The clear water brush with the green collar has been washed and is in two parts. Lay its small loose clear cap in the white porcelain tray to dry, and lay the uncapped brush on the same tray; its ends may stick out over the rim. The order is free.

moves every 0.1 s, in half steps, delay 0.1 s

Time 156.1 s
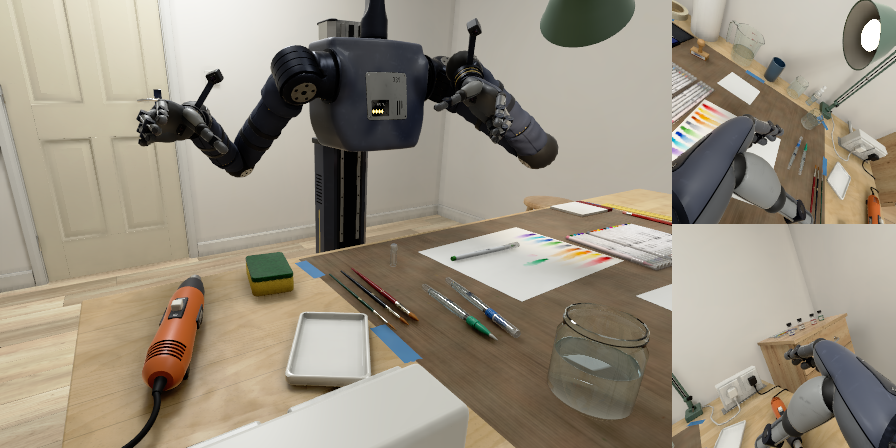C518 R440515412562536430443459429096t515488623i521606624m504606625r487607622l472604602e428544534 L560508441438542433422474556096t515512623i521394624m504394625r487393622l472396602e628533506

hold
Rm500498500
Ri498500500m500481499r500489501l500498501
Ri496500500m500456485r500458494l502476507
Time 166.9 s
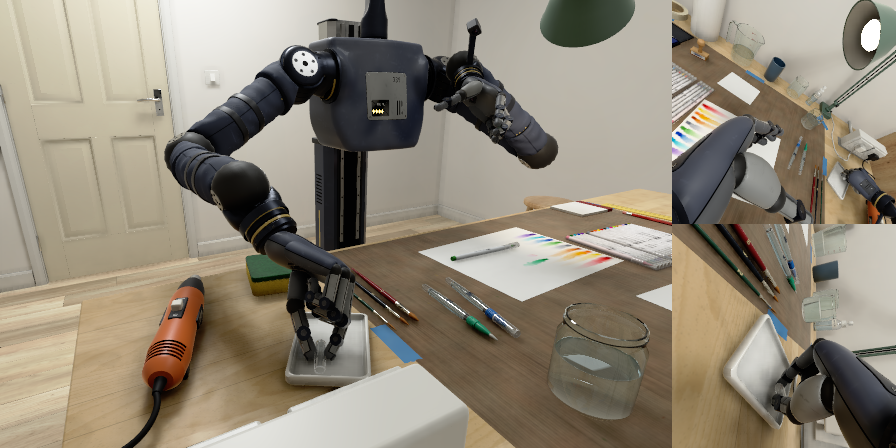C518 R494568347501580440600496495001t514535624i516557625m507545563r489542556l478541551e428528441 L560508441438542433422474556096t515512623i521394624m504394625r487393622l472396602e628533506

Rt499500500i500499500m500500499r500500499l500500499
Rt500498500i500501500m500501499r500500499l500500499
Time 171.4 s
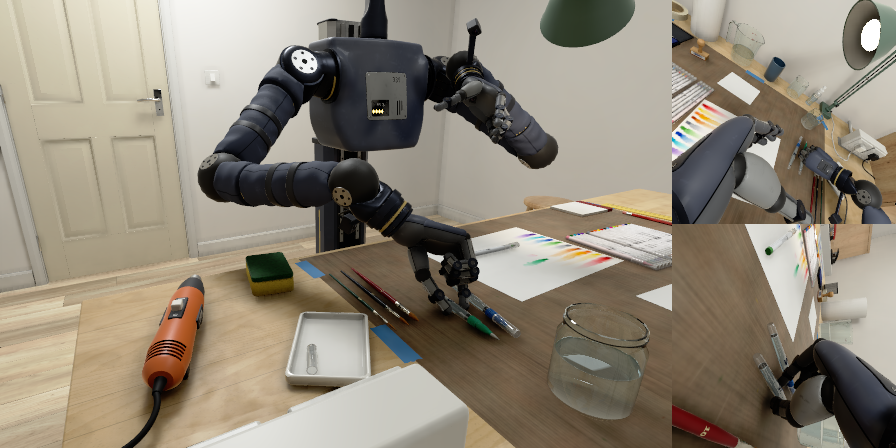C518 R540570375526579444592496538005t514532625i516560626m506544574r490540566l479539560e444537437 L560508441438542433422474556096t515512623i521394624m504394625r487393622l472396602e628533506

Rt501503499i500496499
Rt501507498i501492497m500500498r500500499l500500499
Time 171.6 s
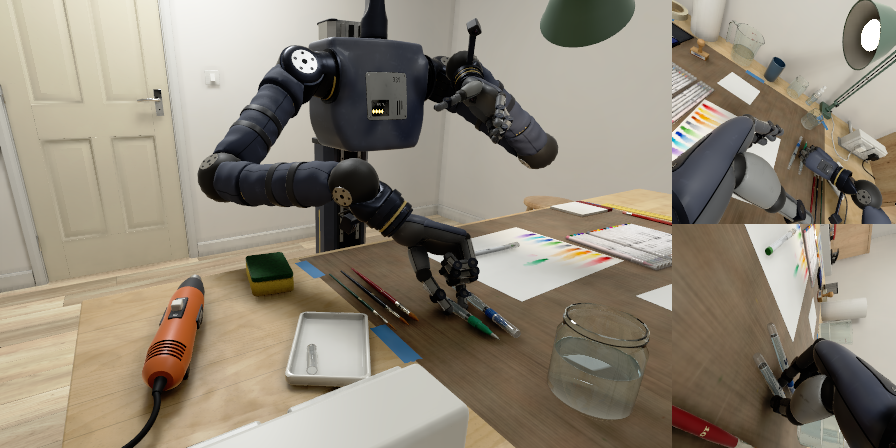C518 R540570375526579444592496538003t514533625i516558627m506544574r490540566l479539560e444537437 L560508441438542433422474556096t515512623i521394624m504394625r487393622l472396602e628533506

Rt502510496i502490495m500500497r500500497l501500497
Rt501507498i501494498m500500497
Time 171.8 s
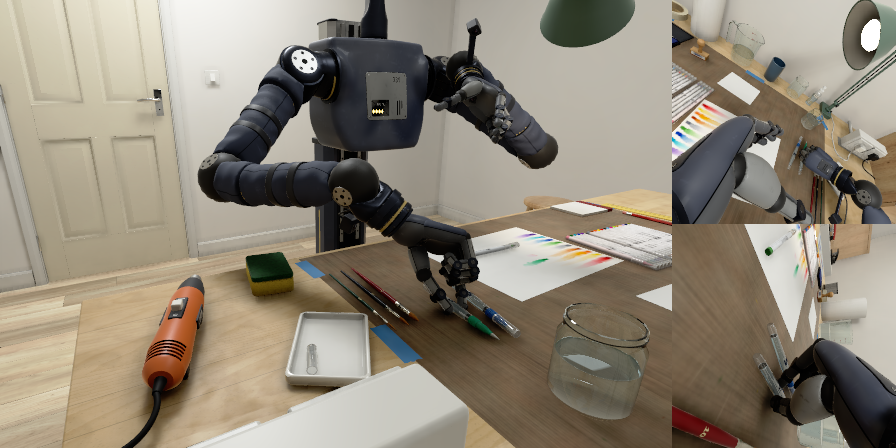C518 R540570375526579444592496538003t514533625i516558626m506544574r490540566l478539560e444537437 L560508441438542433422474556096t515512623i521394624m504394625r487393622l472396602e628533506

Rt502505498i501496498m500500497r500500497l501501497
Rm500500497r500500497l500500498
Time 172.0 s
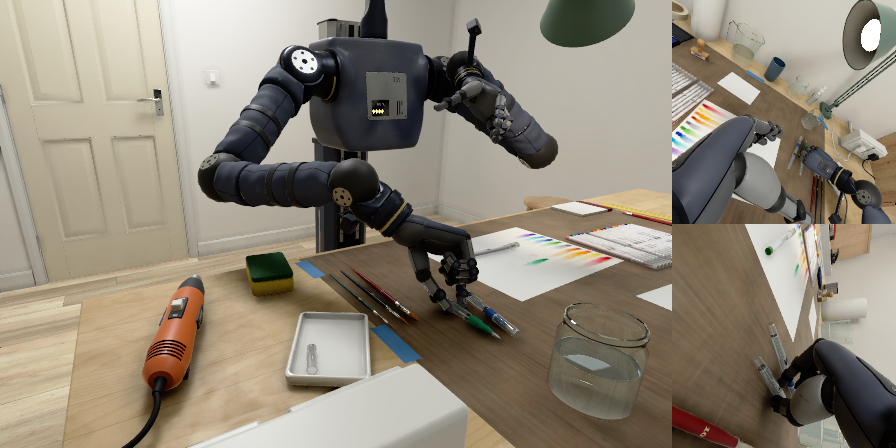C518 R540570375526579444592496538002t514533624i516557625m506544572r490540563l479539557e444537437 L560508441438542433422474556096t515512623i521394624m504394625r487393622l472396602e628533506

R500494500m500500497l500501498
R500482500t501505499i500495499m500500497r500501498
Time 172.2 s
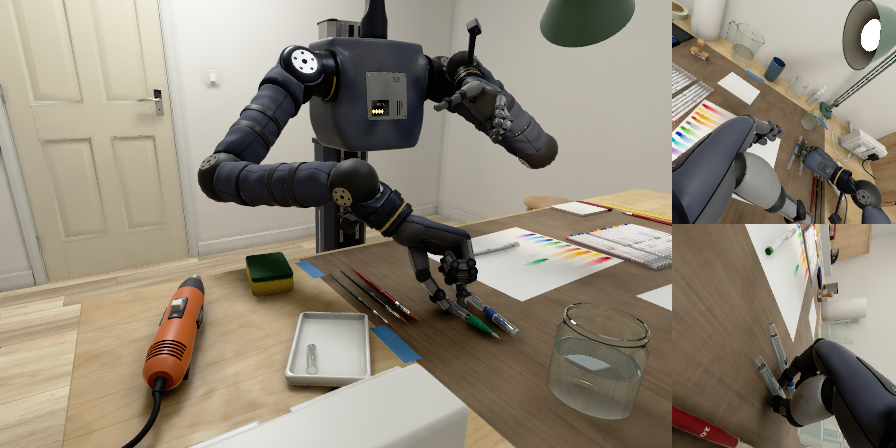C518 R540570375526579444592496538003t514533624i516558625m506544570r490540562l479539556e444537437 L560508441438542433422474556096t515512623i521394624m504394625r487393622l472396602e628533506

R493460497499504498500
R482442490502508499500
